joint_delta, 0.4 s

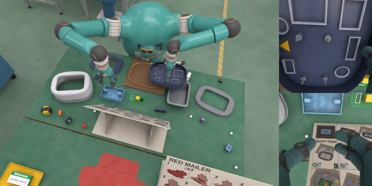R joints 147 84 -94 101 -63 99 152, 484 -268 226, 0 1 -100, 26 97 1, 29, tips 0 -24 145, 12 22 146, -12 22 146. L joints 148 64 -98 129 -65 74 74, 365 94 115, -1 1 -100, 97 -25 -1, 126, tips 0 68 147, 12 -80 144, -12 -80 144. Torso joints 353. Base. Camera 1085 -143 1100, -52 4 -86, 8 100 0

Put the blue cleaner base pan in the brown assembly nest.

R428570455438434453427501t500500500i500500500m500500500 L523302534498493424646499t500518493i500486491m500486491 B500500500
